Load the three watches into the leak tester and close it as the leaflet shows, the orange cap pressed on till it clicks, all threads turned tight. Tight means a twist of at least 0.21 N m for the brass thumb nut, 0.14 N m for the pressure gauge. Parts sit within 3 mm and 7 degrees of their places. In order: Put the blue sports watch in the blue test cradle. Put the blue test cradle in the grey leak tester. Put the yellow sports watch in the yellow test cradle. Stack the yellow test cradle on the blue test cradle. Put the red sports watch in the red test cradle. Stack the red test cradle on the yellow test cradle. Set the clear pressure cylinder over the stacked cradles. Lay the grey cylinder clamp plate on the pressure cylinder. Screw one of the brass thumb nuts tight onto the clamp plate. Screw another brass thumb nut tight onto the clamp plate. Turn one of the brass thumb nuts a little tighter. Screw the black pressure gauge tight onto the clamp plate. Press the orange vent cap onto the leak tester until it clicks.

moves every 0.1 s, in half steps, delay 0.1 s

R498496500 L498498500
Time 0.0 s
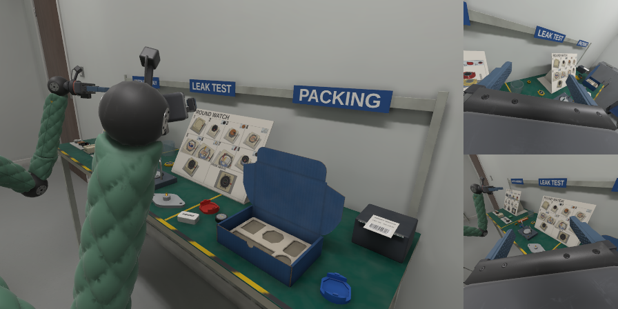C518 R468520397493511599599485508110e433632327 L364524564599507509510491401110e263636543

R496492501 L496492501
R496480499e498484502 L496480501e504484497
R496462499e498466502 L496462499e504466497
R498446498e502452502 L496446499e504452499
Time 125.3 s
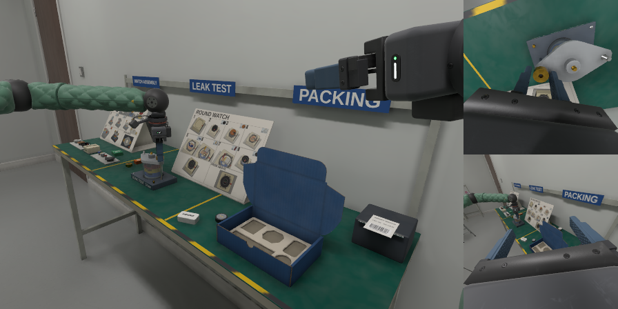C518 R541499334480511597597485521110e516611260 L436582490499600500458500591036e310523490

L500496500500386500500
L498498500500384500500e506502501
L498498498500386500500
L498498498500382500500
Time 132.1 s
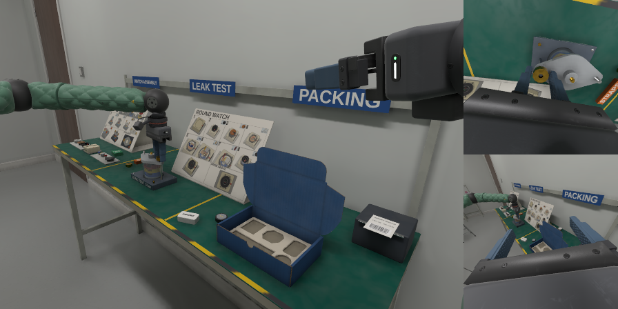C518 R541499334480511597597485521110e517612260 L436582490499600500426499567035e310523490

L498498500500386498500
L498496500500386500500
L498498498500386500500
L498496498500382500500e506504501
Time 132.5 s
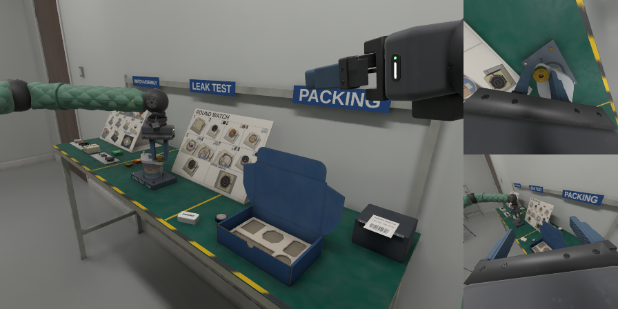C518 R541499334480511597597485521110e517612260 L436582490500600499400500492035e310523490

L498498500500384500500
L498496500500382500500
L498498498500384500500e509500503
L498498498500384500500
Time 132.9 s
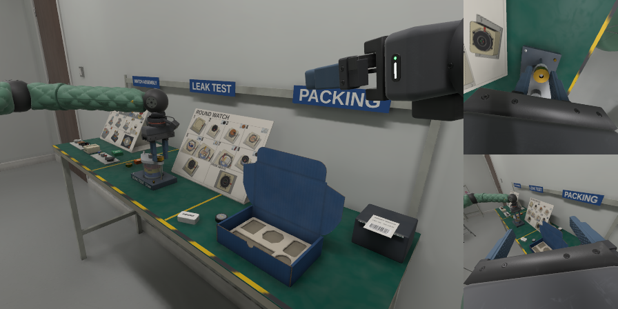C518 R541499334480511597597485521110e517612260 L436582490501600499439500421035e309524490

L498498498500384500500
L498496498500386500500
L496498501500384500500e511500502
L498498500502386500500
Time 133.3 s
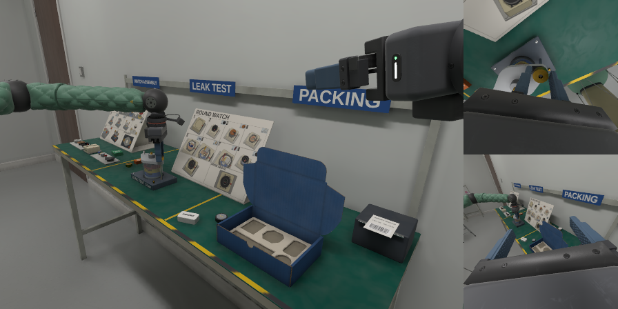C518 R541499334480511597597485521110e518612260 L436582490501600500517499401035e309524490

L498496498502386500500
L498498498500384500500
L498498500500384500500e514504502
L498498500500382500500
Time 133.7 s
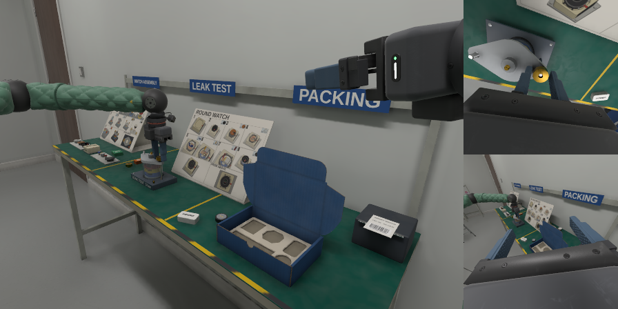C518 R541499334480511597597485521110e517612260 L436582490501600501583500444035e309524490

L498496498500386500500
L498498498500386500500e514506502
L500496498500382500500
L498498498500386500500e514502502
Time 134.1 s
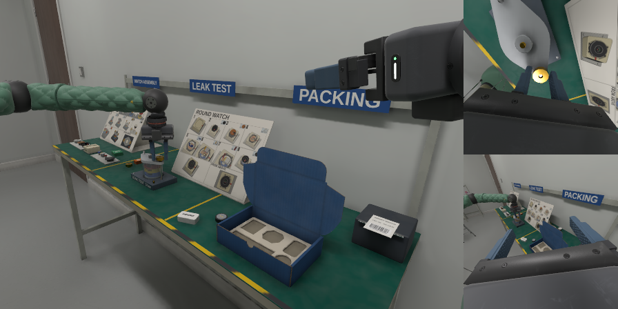C518 R541499334480511597597485521110e517612260 L436582490500600501597500524035e310524490

L498498498500386500500
L498498498500386500500
L498498498500418500500e514502502
L498498498500462500500
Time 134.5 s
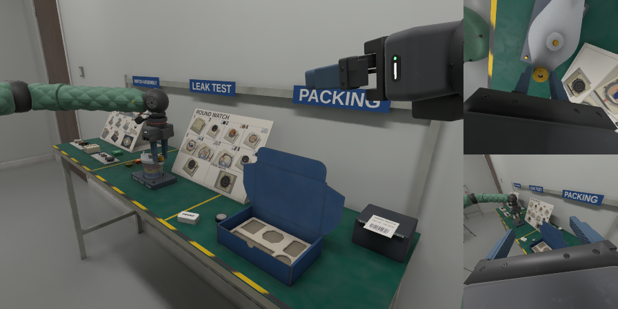C518 R541499334480511597597485521110e517612260 L436582490499600501548500587035e310524490

hold
hold
L498496500500524500482
L498498500500550500500
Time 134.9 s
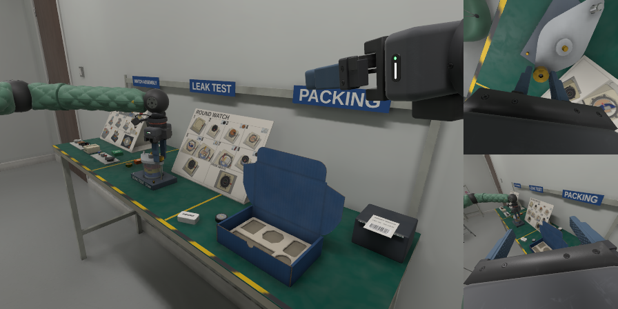C518 R541499334480511597597485521110e517612260 L436582490499600500533500594035e310523490

L498498500500582500500
L498498500500604498500e506502501
L498498500500614498500
L498498500500616500500
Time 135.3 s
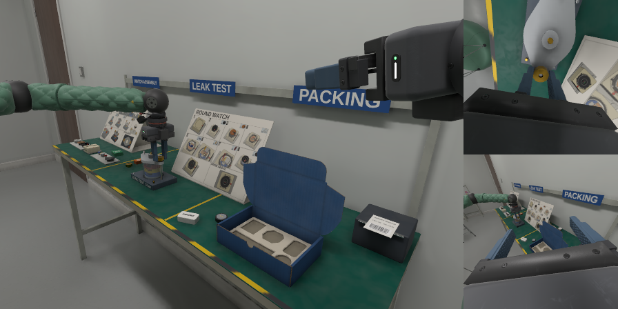C518 R541499334480511597597485521110e517612260 L436582490499600501575500566028e310524490

L498498500502616500500e506504501
L498498502500618500500
L498498502500616500500e506500501
L498498502500618500500
